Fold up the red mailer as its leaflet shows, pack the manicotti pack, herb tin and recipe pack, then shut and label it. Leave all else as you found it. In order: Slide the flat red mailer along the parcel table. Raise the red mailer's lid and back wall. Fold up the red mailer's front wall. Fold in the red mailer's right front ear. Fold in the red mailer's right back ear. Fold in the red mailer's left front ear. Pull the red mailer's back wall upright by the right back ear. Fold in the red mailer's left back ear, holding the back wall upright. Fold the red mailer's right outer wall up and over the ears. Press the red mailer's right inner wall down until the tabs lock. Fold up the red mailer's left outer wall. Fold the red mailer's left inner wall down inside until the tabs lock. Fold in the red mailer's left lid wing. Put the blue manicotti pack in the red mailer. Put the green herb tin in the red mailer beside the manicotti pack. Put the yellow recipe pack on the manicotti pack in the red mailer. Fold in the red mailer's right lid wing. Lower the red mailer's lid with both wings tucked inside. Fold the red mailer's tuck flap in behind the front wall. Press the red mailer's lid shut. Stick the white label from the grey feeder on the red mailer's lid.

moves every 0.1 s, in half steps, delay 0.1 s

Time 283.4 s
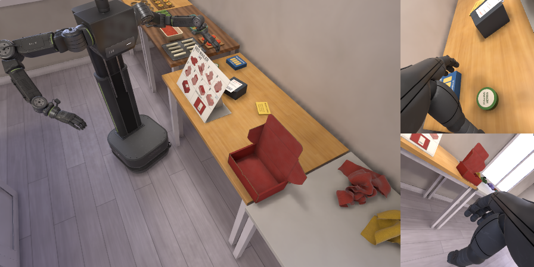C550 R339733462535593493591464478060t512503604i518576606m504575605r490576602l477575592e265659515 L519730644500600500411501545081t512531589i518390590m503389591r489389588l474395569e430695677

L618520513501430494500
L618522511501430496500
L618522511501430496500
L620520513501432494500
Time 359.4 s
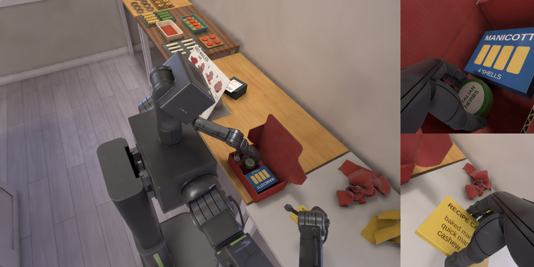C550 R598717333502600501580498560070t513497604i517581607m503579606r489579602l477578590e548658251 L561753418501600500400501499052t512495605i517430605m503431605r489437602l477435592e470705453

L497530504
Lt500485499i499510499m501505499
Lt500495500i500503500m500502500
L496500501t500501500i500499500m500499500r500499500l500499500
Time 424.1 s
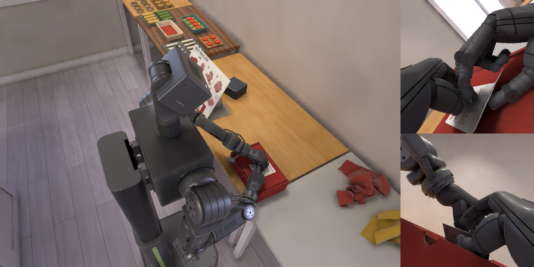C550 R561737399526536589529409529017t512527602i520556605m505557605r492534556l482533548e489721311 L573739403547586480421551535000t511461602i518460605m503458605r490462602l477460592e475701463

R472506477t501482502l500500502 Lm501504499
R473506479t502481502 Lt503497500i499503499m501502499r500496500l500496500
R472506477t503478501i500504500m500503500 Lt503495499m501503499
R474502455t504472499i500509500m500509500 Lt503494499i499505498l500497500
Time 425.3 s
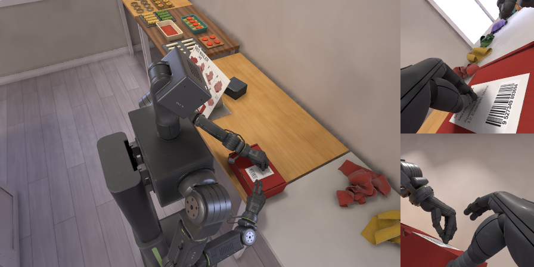C550 R559733371526536590529408528081t516479599i520584605m505584606r492534556l482533550e483715291 L573739403547586480421551535000t510459602i516460605m503457605r490458602l477456592e475701463

Rt497508503 Lt505486493m501507497
Rt498505502 Lt504488494i498508496
R500500500 Lt503487493
Lt503485492i496508496m501508497
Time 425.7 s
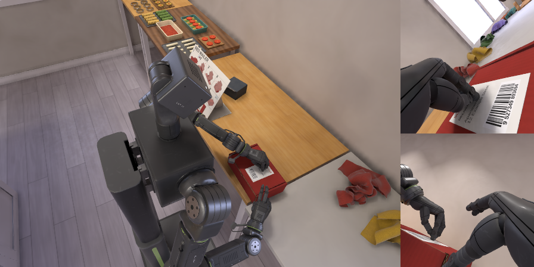C550 R562733365526536590529408528081t513489603i520588605m505590605r492534556l482533550e483715290 L573739403547586480421551535000t512457602i520462604m503457605r490458602l477456592e475701463

Lt503484492i496509496
Lt504483491i496510495
R502502502
Lt503489494i498508496m500507497
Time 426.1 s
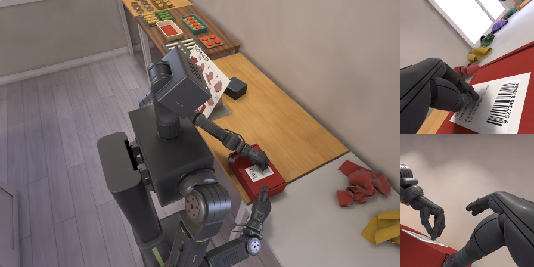C550 R561733366527536590529408528081t513489603i520588605m505590605r492534556l482533550e483715290 L573739403547586480421551535000t512457602i519461604m504457605r490458602l477456592e475701463

R502502502 Lt501496498i499504499m499505499
Lt500503500i499500500m499503500
Lt500506501i500498501m499502501
Lt500505500
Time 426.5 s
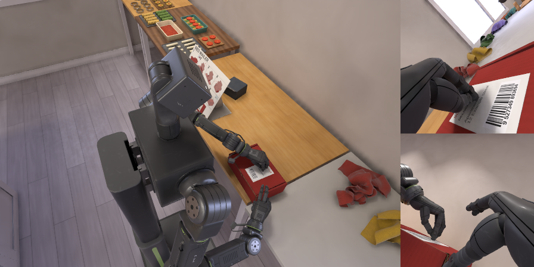C550 R562733366527535590529408528081t513489603i520588605m505590605r492534556l482533550e484715290 L573739403547586480421551535000t511459601i519460605m503457605r490458602l477456592e475701463

hold
R502496488 L501502504i501499500
R504490466 L501484504m500501500
R504484446 L505476519t500503501i501498501
R504478434 L509476542500498502500
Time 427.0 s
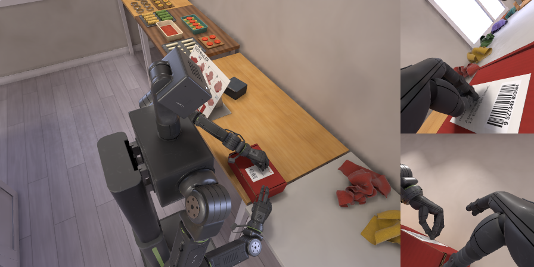C550 R562732363526536590529408528081t513489603i520588605m505590605r492534556l482533550e483714287 L573738403546586480421550535000t511461601i519461604m502458605r490458602l477456592e476699464

R502478431 L507496550500496500500t499503500i501498501
R502478431e497476461 L504518535
R502478431 L500528514
R504478430e492482476
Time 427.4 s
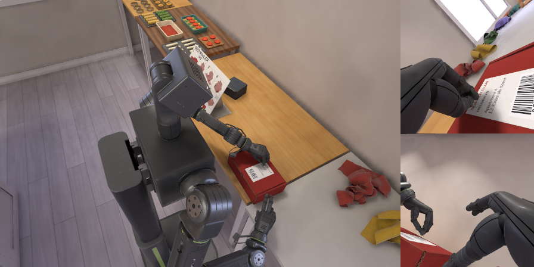C550 R563728351526536590529408528081t513489603i520588605m505590605r492534556l482533550e482709280 L575738410546587481420550533000t511461600i520460605m503458605r490458602l477456592e475697467

R502482441e489492494 L498500500
R502490466 L498482500
L506476489
L516480468t499501501
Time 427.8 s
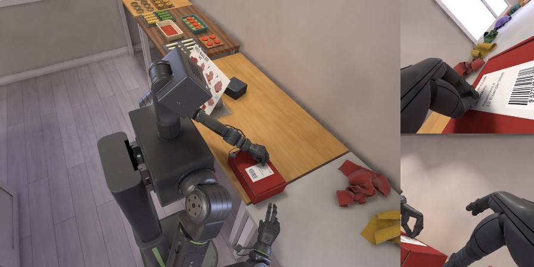C550 R564726342526536590529408528081t513489603i520588605m505590605r492534556l482533550e480708279 L575738410547587481420550533000t511462600i520459605m502458605r490458602l477456592e475697467

L518498458m501501500
L512520470
L503526484
L498520498
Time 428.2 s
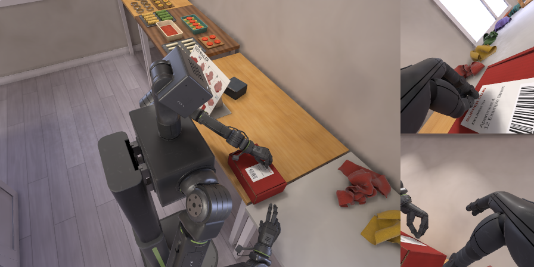C550 R564726342527536590529408528081t513489603i520588605m505590605r492534556l482533550e480708280 L578738405546587481420550533000t511462601i520459605m503458606r490458602l477456592e478700463

L498500500
L498484500
L504476489500500502500
L512480468i499501500
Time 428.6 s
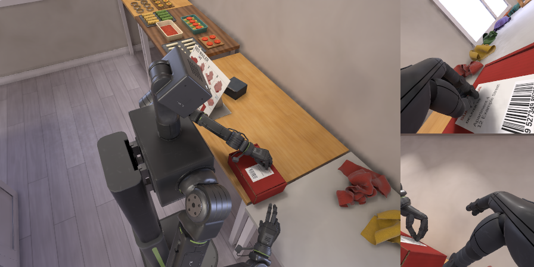C550 R564726342527536590529408528081t513489603i520588605m505590605r492534556l482533550e480708280 L578738405547586481420550533000t511462601i520459605m503458606r490458602l477456592e479699463

L514498458
L510520467
L502528486
hold
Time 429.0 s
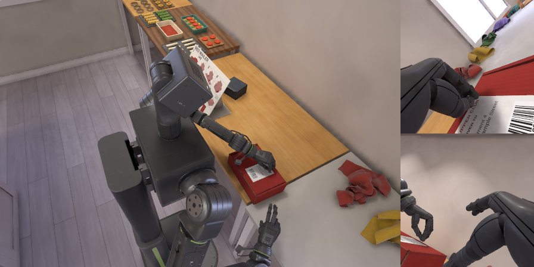C550 R564726342527536590529408528081t513489603i520588605m505590605r492534556l482533550e480708280 L580738399546587481420550533000t511462601i520459605m503458606r490458602l477456592e481702459

L496500501
L498484502
L481476493m500503499
L449480479e468506509
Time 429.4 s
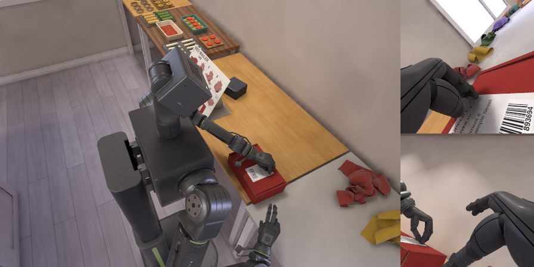C550 R564726342527536590529408528081t513489603i520588605m505590605r492534556l482533550e480708280 L580738399546587481420550533000t510462601i520459605m503457606r490458602l477456592e481701459

L434502472e455518500
L451522479i499501500
L477528492
L496522499
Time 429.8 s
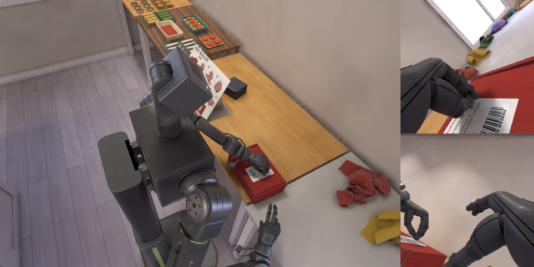C550 R563725342527536590529408528081t513489603i520588605m505590605r492534556l482533550e480709279 L571738395546587481420550533000t510463601i519459605m503458606r490458602l477456592e475705459

L500500500
L500484500t501493498i499504498m501504498
L481478493t503479491i498512495m501508496
L449482479t506468480i497519490m501511493
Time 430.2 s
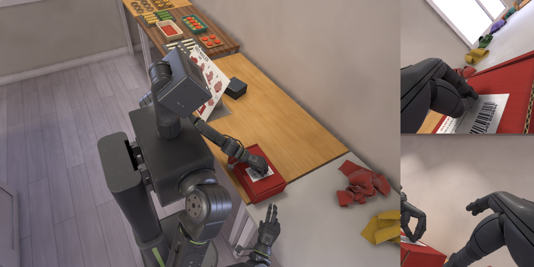C550 R564726342526536590529408528081t513489603i520588605m505590605r492534556l482533550e480709280 L571738395546587481420550533000t510462601i518461604m503458606r490458602l477456592e475704459

L436502472t507468478i498518489m501512492
L451520479t508469479
L477528492t508471480
Li499511493
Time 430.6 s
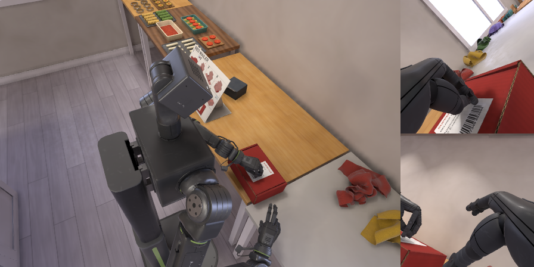C550 R564725342527536590529408528081t513489603i520588605m505590605r492534556l482533550e480709280 L562739391546587481420550533000t509457600i517468601m503454607r490458602l477456592e468707457

L500500500t508473480
L500484500t507479487i500507496m501514493
L496476511t505486493i500503497m501512494
L484480532t504493498i501499499m501509496
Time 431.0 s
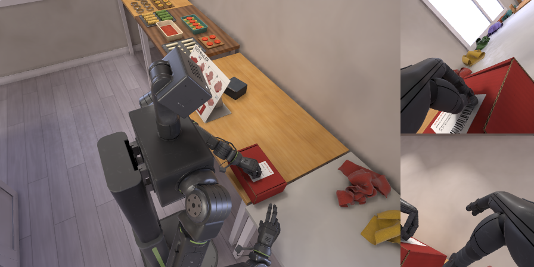C550 R564726342527536590529408528081t513489603i520588605m505590605r492534556l482533550e480709280 L562739391546587481420550533000t509457600i517467602m503454607r490458602l477456592e468707458

L478500541t503501502i502495501m500507497
L483522529t502505503i503494503m499506498
L492528513i502495503
Lm501505498
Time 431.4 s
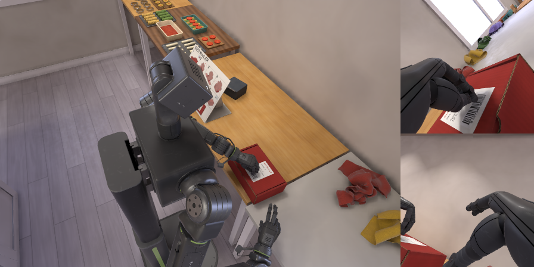C550 R564725342527536590529408528081t513489603i520588605m505590605r492534556l482533550e480709279 L560739397546587481420550533000t510458602i518463602m502455607r490458602l477456592e464705461

L500500500
L500484500
L496476511t500504501
L486480534i501498501m500504498
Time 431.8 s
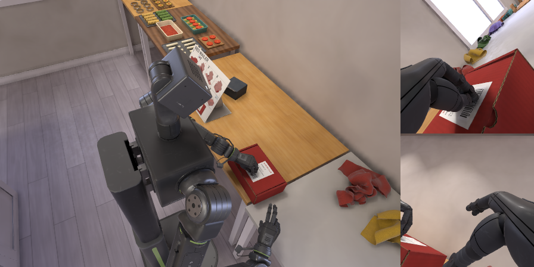C550 R564726342527536590529408528081t513489603i520588605m505590605r492534556l482533550e480709280 L560739397546587481420550533000t510459603i519462603m503455607r490458602l477456592e464704462

L480498541
L485520530
L492528513
L498522502
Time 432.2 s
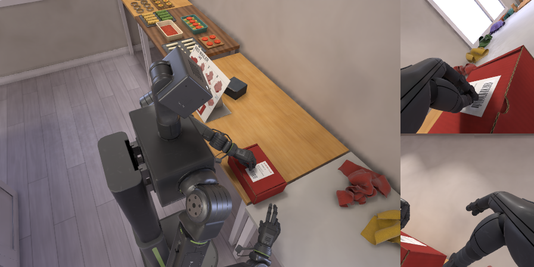C550 R564725342527536590529408528081t513489603i520588605m505590605r492534556l482533550e480709280 L557739403546587481420550533000t510460602i519462604m503455607r490458602l477456592e460702465

L500500498e504496503
L500484498t503489495i499505498m501508497e508488512
L519476507t505476485i498513493m501512494
L551478521t507470478i497516491m502514492
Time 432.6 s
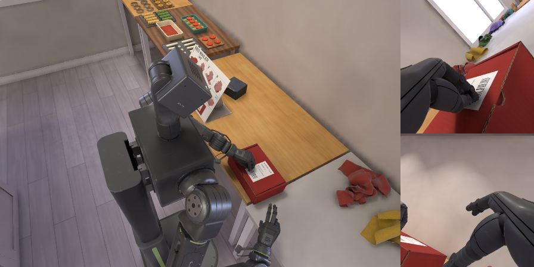C550 R564726342527536590529408528081t513489603i520588605m505590605r492534556l482533550e480708280 L557739403546587481420550533000t510458602i519463603m502455607r490458602l477456592e462701466

L562496527m503513492
L543518520t507478483i499514491
L517526509t507480485
Lt506481486
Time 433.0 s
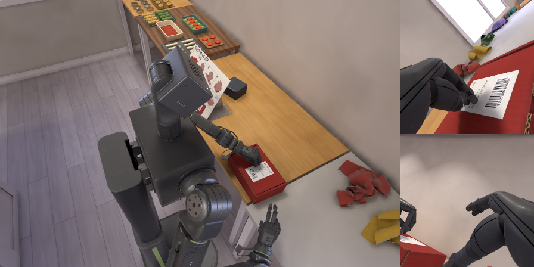C550 R564726342527536590529408528081t513489603i520588605m505590605r492534556l482533550e480708280 L566739406546587481420550533000t511450597i517466602m503458605r490458602l477456592e468699466

L494488499t507481486i499513493
L494450501t505487492i500509495m501510495
L471428513500498498500t503492497i500505497m501505498r499496502l499496501
L433436535499494496500t500518509i503482503m499484503r498480504l497484502
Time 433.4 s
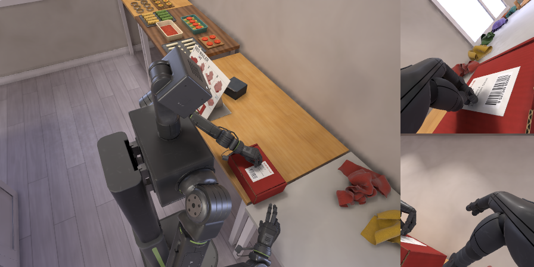C550 R564726342527536590529408528081t513489603i520588605m505590605r492534556l482533550e480708280 L566735407546587481420550533000t512450598i517465603m505457605r490458602l477456592e467697469

L397460553497490493500t497545508i504458503m499466503r499461502l497467499
L379474564497490493500t498554505i503451501m498456500r499460499l500466495
L376478567497488493500t497556504i504457501m500461500r502473497
L376480567497488491500t502531496i500479497m500480497r501486497l501487494
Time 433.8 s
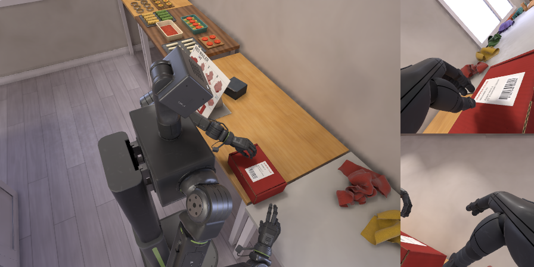C550 R564725342526536590529408528081t513489603i520588605m505590605r492534556l482533550e480708280 L549727416550585483420553528053t509489607i519425605m502422608r488419605l474423591e445690474

L399484555m501493498r501494498l502491496e378440503
L437490532i499497500l501492496e429458501
Lt502503499i499500501e473480501
L496500501i499500501
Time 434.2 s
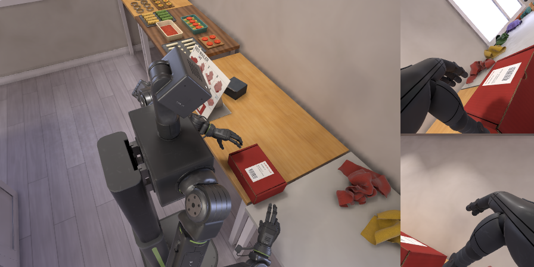C550 R563725342527536590529408528081t513489603i520588605m505590605r492534556l482533550e480709280 L534725424554583484421556524081t511510603i519413603m503410606r489410602l477413586e430683474

Lt501501500i499499500
Li499498500
Lt501500501m501501500
hold
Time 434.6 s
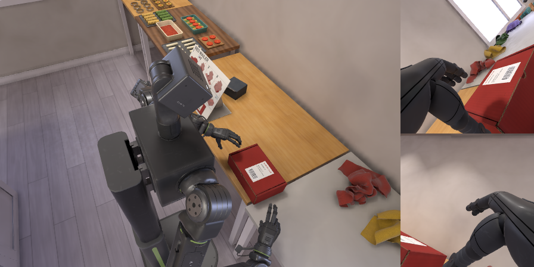C550 R564726342527536590529408528081t513489603i520588605m505590605r492534556l482533550e480708280 L534725424553583484421556524081t512511603i518411604m503410605r489410602l477412586e430683474

hold
hold
hold
hold
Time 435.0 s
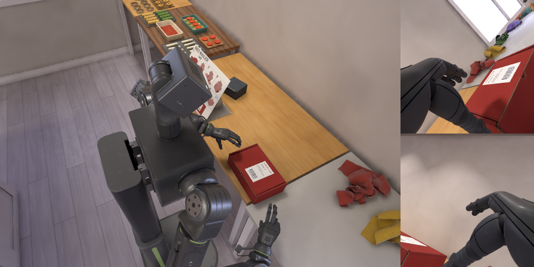C550 R564726342527536590529408528081t513489603i520588605m505590605r492534556l482533550e480708280 L534725424553583484421556524081t513511603i518411604m504411605r489410602l477412586e430683474

hold
hold
hold
hold
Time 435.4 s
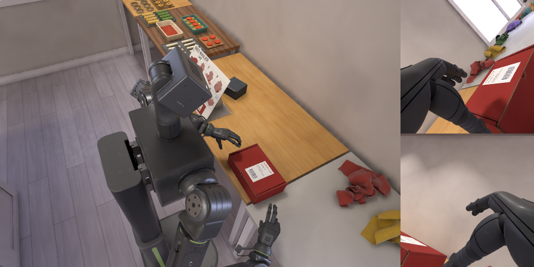C550 R564725342527536590529408528081t513489603i520588605m505590605r492534556l482533550e480708280 L534725424553583484421556524081t513511603i518411604m504411605r489410602l477412586e430683474

hold
hold
hold
hold
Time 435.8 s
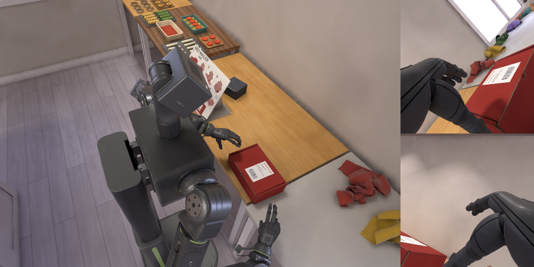C550 R564726342527536590529408528081t513489603i520588605m505590605r492534556l482533550e480708280 L534725424553583484421556524081t513511603i518411604m504411605r489410602l477412586e430683474

done
